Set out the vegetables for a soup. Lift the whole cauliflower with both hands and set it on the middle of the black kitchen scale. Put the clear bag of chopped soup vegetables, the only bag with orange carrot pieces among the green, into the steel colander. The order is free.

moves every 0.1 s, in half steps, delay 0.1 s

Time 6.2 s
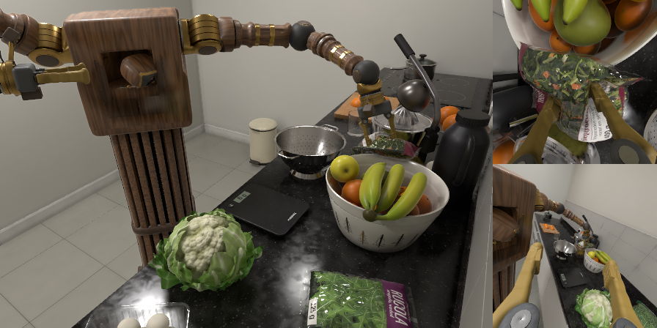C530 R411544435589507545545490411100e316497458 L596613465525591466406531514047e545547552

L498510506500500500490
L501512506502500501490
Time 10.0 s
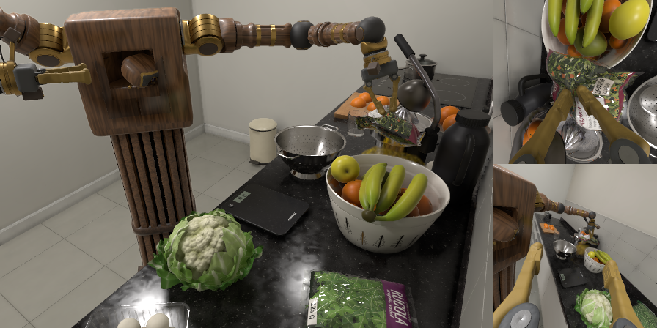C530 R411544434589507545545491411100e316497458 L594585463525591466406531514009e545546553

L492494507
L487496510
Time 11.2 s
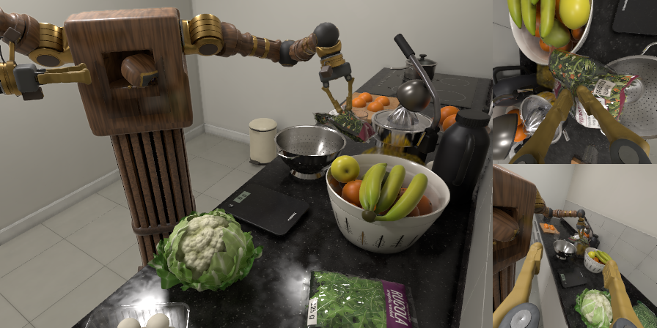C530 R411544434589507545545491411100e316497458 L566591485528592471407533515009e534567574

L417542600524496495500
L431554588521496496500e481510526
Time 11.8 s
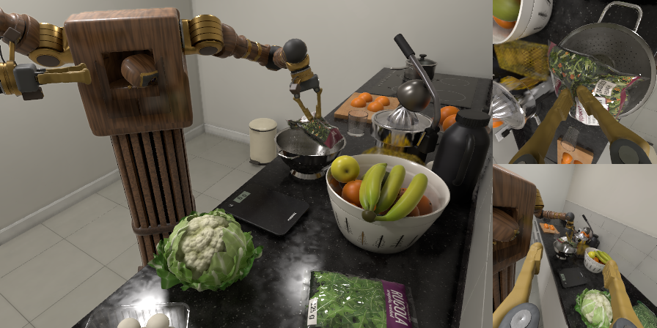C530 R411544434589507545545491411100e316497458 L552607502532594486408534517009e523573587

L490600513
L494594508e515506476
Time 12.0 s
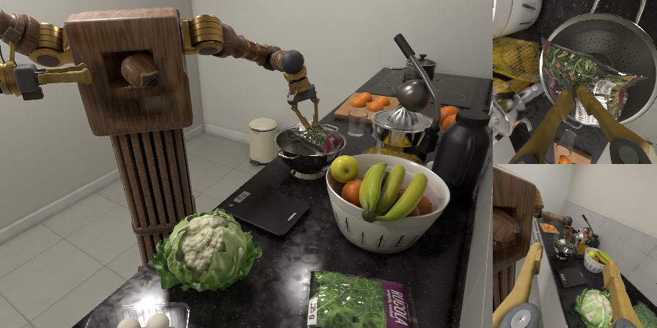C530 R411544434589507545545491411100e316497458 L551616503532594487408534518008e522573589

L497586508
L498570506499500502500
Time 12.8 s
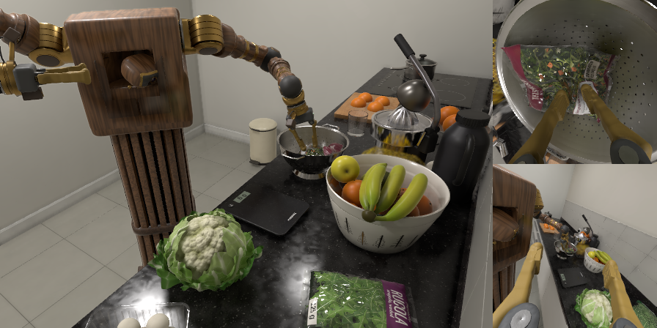C530 R411544434589507545545491411100e316497458 L551631503532594487407534517042e520575589

L499494504500500500540
L499492504500500500525
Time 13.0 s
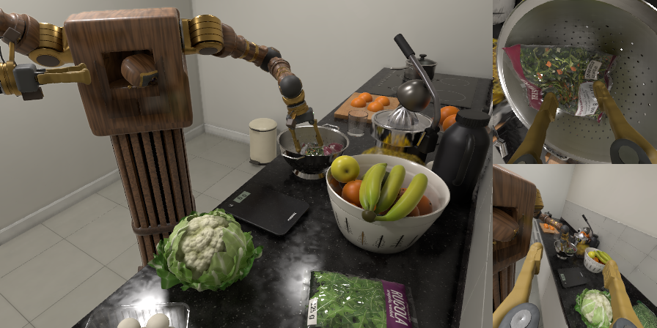C530 R411544434589507545545491411100e316497458 L551631503532594487407534517071e520574589

L498492503
hold
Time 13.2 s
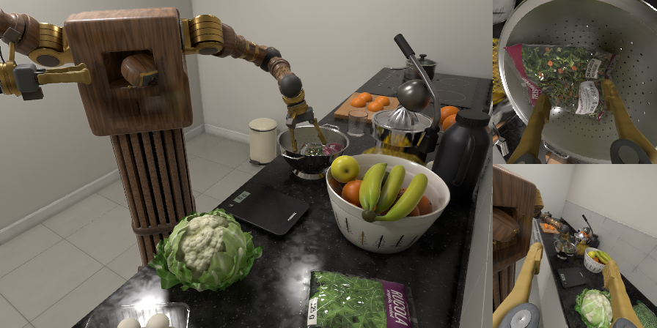C530 R411544434589507545545491411100e316497458 L551630503532594487408534517086e520574589

L498496503
hold
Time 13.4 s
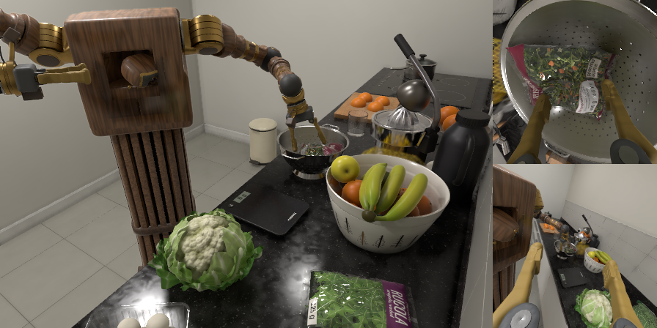C530 R411544434589507545545491411100e316497458 L551630503532594487408534517086e520574589

hold
hold
hold
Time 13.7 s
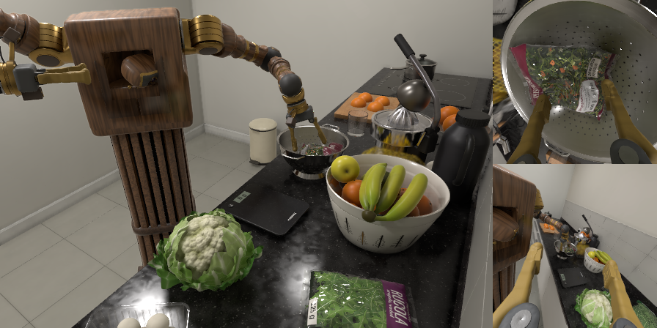C530 R411544434589507545545491411100e316497458 L551630503532594487408534517086e520574589

hold
hold
L499502504
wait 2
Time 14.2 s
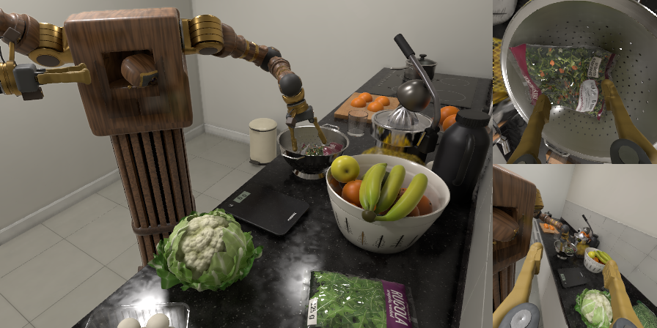C530 R411544434589507545545491411100e316497458 L551630503532594487408534517086e520574589

hold
R500504500499502502500 L499490504
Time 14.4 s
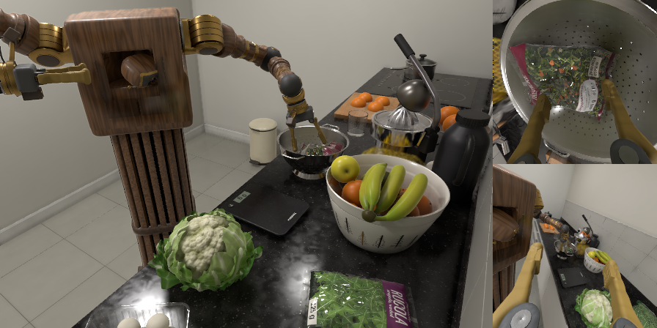C530 R411544434589507545545491411100e316497458 L551630503532594487408534517086e520574590

R504512495499504504500 L499478504
R507524488498506509500 L498458503
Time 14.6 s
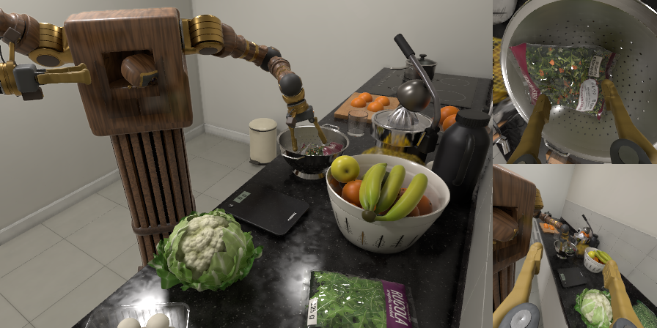C530 R411545434589508544545491411100e316497458 L551629504532594487408534517086e520574590

R513538480496508512500 L499438502e534494465
R519552472495512516500 L497412500
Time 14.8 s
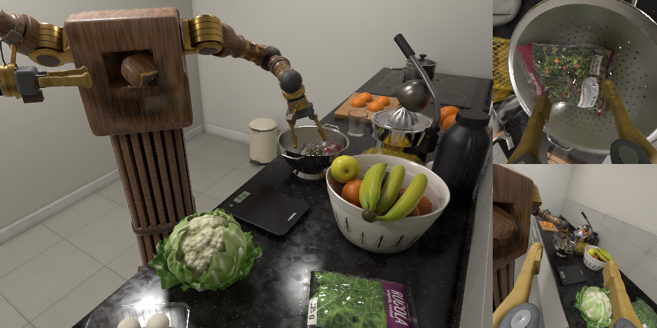C530 R412548432590511543543491410100e317497457 L551624504532594487408534517086e521573590

R523564462494516521500 L494396495
R526570459495518524500 L486394482
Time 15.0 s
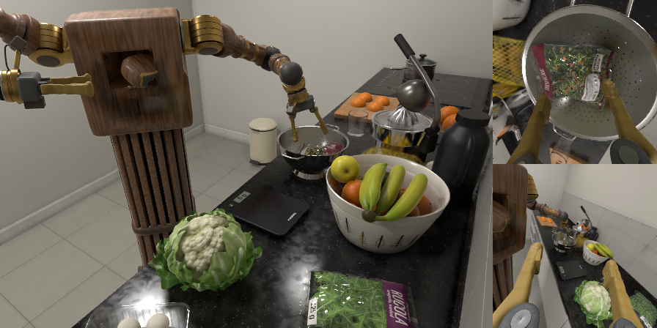C530 R414553429591516539540492409100e320498456 L550616503532594487408534517086e521573589

R525574456494518525500 L476404462
R525576456494518525500 L462424437
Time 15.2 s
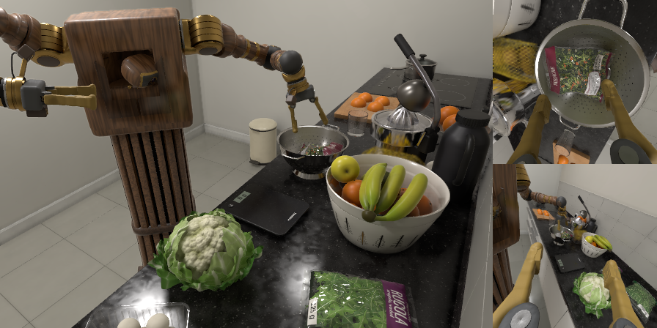C530 R416559425591523534536494407100e323498454 L549608501532594487407534517086e525572586

R525576456494518525500 L451446416
R525576456494518525500 L439464399499502502500
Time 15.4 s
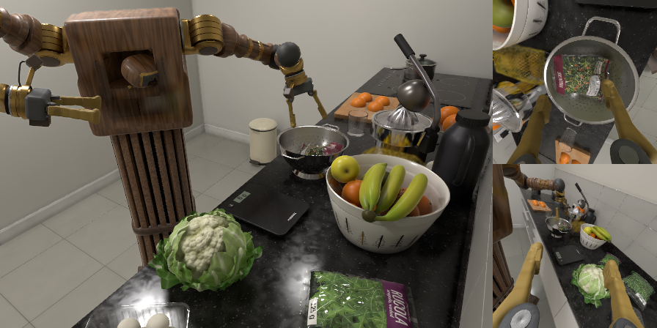C530 R419565422591530529532494406100e327499452 L545603494532594487407534517086e531569579

R525576456494518525500 L431476388
R525576456494518525500 L427482385
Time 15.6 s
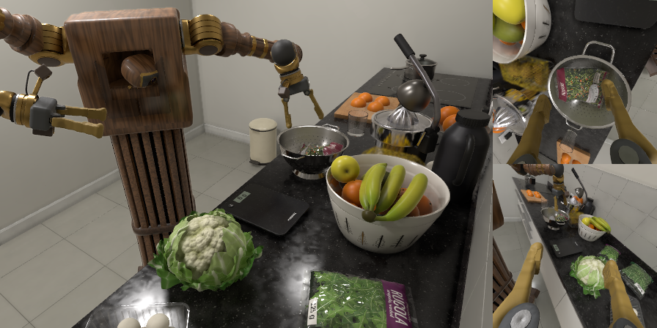C530 R421571418590536525528495404100e331500450 L540601485532594486408534518086e538563569

R525576456494518525500 L428486383
R525576456494518525500 L429488384500502503500
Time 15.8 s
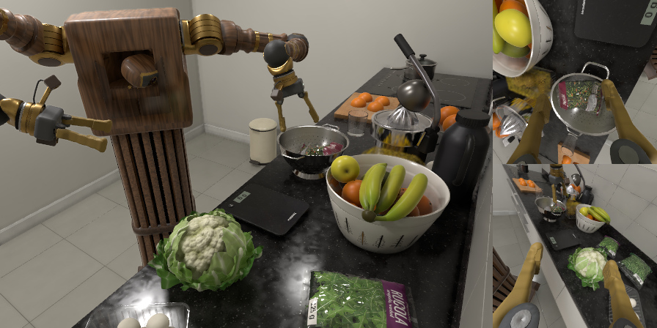C530 R423578414588543520524495403100e335502448 L534599475532594486408534518086e544552557

R525576456494518525500 L433492387499506504500
R525576456495518524500 L437498390498514506500
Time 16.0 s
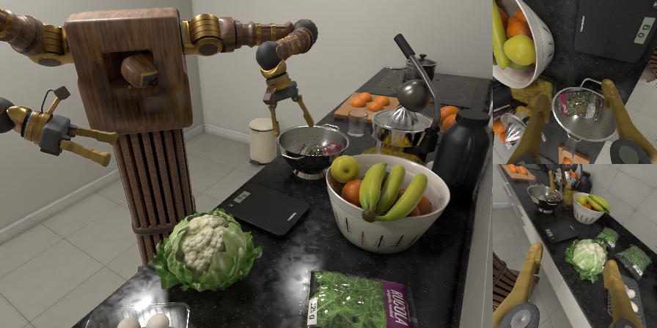C530 R425584410586550515520495402100e339503447 L529599465532594487408534519086e546539543

R522576457492520524500 L445506396496522509500
R524576458492520524500 L455516404495532514500
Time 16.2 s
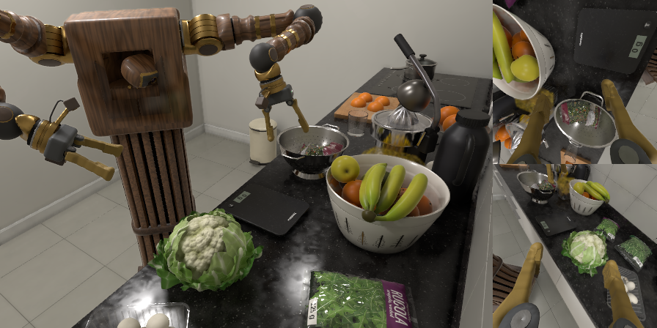C530 R428592405582557509514494401100e344506445 L524599454529595484408532525086e545529532

R524576458492518524500 L465522411494540515500
R524574458494518525500 L471524416492546517500
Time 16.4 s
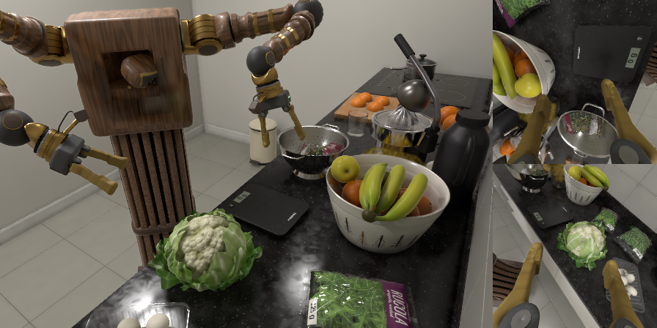C530 R430598401578562504510493401100e349508444 L521601447523595480410528534086e544526526

R524574458494518525500 L474526418492550517497
R521572458495518524500 L476526419491550518500
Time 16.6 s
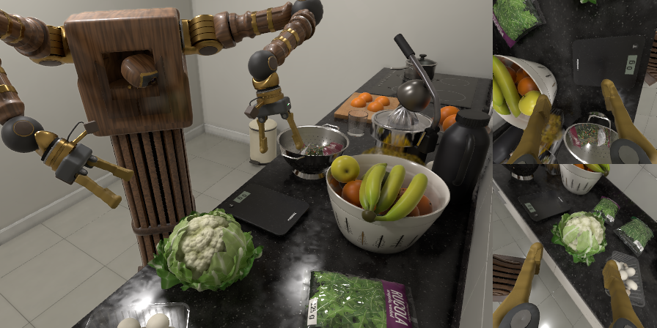C530 R432603398575567500507493400100e355511443 L519603441517596477413526543083e543525522

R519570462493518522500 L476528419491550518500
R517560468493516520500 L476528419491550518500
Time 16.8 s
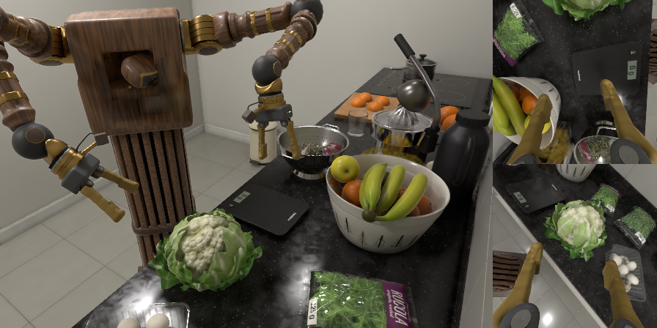C530 R434610394569572495502491400100e361514443 L517605433507596473421522557083e542525518

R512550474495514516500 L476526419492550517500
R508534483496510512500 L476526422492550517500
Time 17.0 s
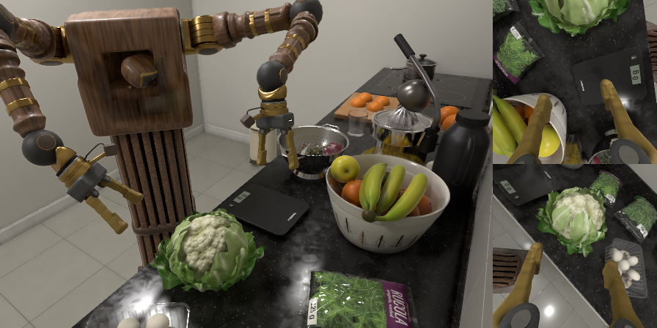C530 R435613392566575492499490400100e365516443 L515607428501596472426520565083e541525513

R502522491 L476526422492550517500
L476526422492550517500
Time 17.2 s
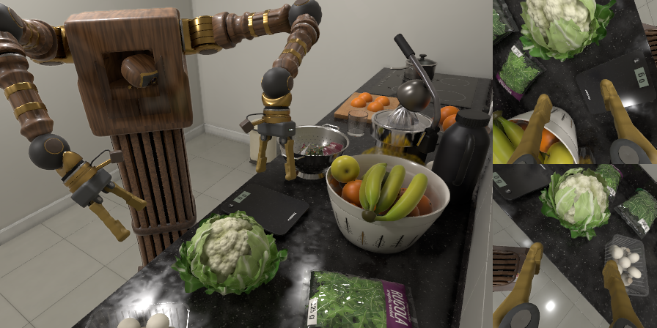C530 R436616391564576491498490401100e368518443 L513609421492595471435517574083e539527508

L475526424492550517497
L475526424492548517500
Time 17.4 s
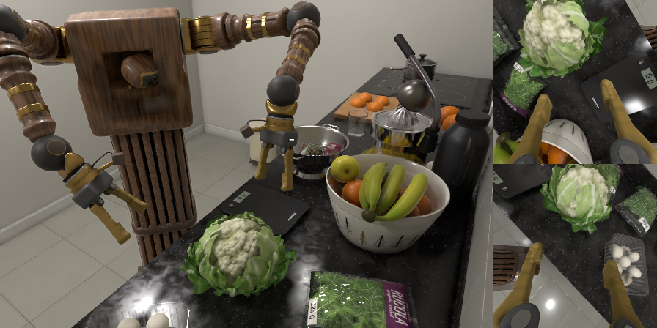C530 R436616390563577490498489401100e369518443 L512611414484595472445515582081e537530503

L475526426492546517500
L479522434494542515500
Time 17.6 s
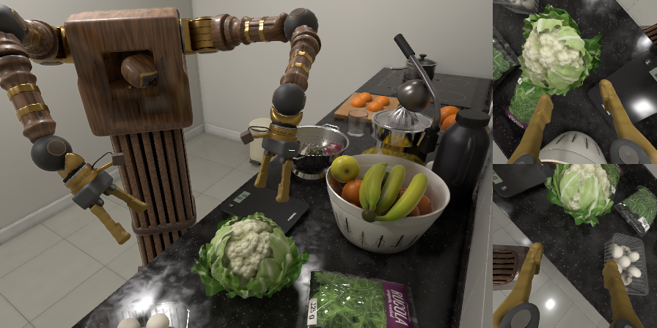C530 R436616390563577490497489401100e369518443 L510614408476593473456514589080e534534497

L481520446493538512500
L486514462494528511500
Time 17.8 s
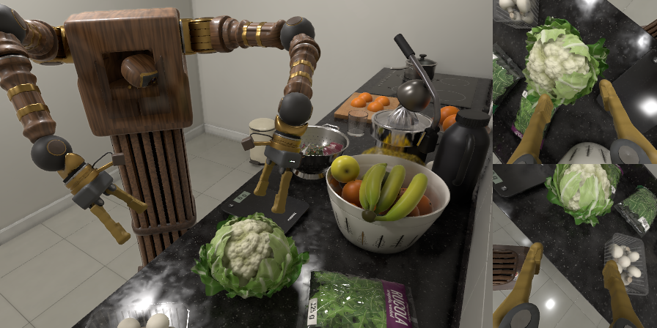C530 R436616390563577490497489401100e369518443 L508615402469592475466514593080e531538492

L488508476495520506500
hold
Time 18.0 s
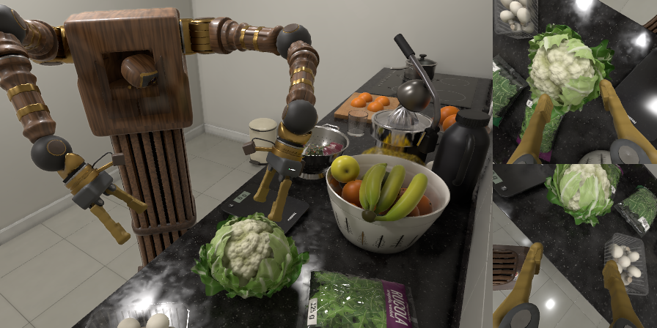C530 R436616390563577490497489401100e369518443 L507617399465590476472514595080e529541489

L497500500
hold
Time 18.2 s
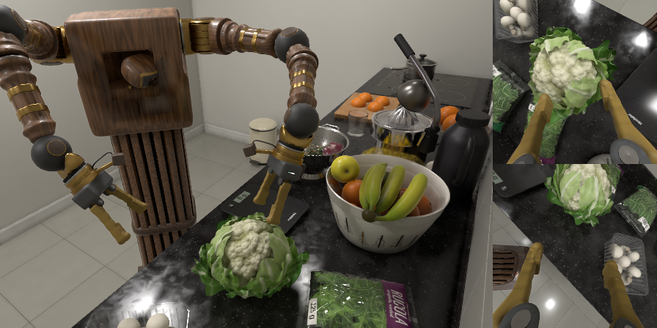C530 R436616390563577490497489401100e369518443 L507617398464590476474514595080e528542488

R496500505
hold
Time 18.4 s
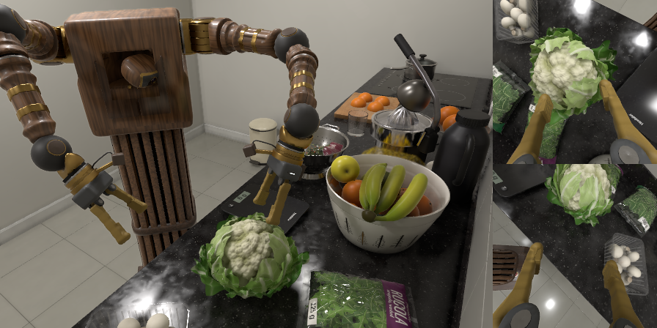C530 R436616390563577490497489401100e369518443 L507617398464590476474515595080e528542488

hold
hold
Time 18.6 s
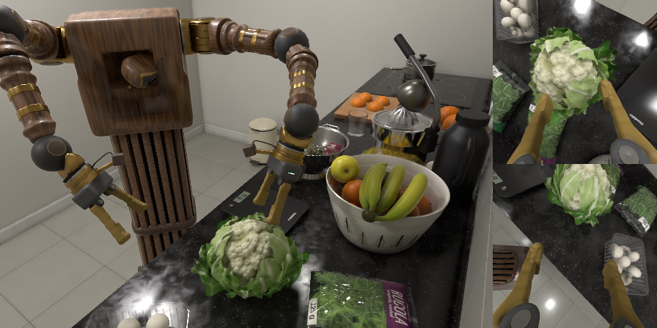C530 R436616390563577490497489401100e369518443 L507617398464590476474515595080e528542488

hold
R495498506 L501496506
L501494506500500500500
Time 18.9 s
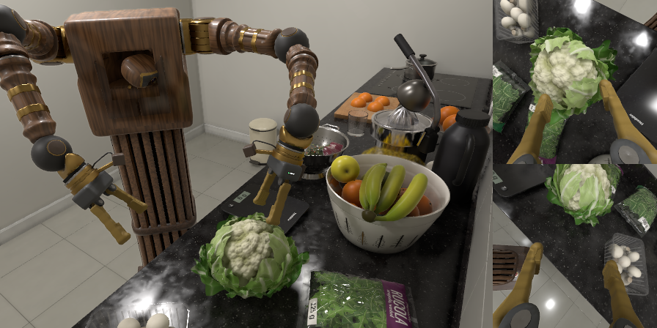C530 R436616390563577490497489401100e369518443 L507617398464590476474515595080e528542488

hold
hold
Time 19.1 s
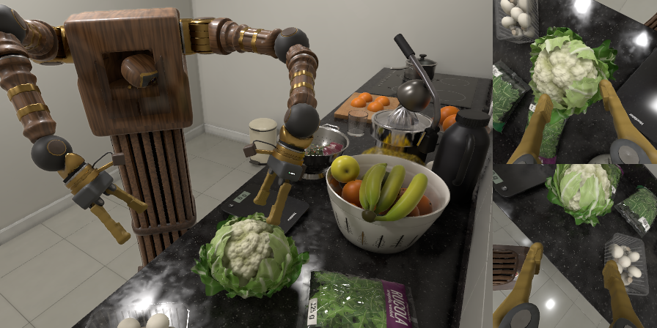C530 R436616390563577490498489401100e368518443 L507617398464590476474515595080e528542488

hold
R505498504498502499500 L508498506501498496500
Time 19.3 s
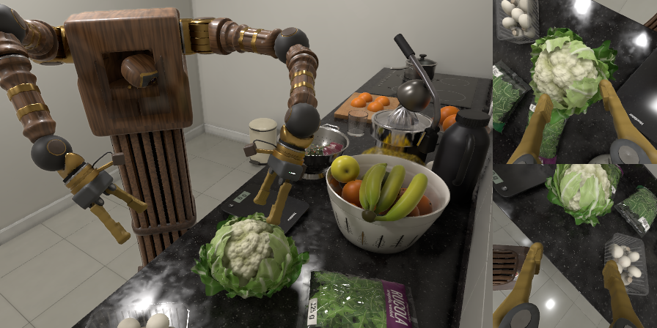C530 R436616390563577490497489401100e368518443 L507617398463590476474515595080e528542488

R514498501498502496500 L518496506500498493500
R534496498494502491500 L535494504502496487500
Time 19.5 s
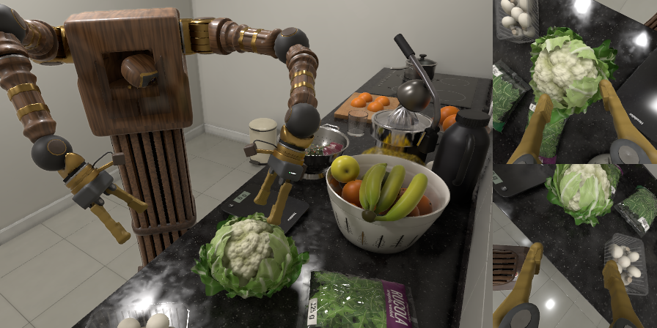C530 R437616390564576490497489401100e369518443 L508617398465590476473515595080e528542488

R552496494492504487500 L553490502504494481500
R572494491490504483500 L573488502506492475500
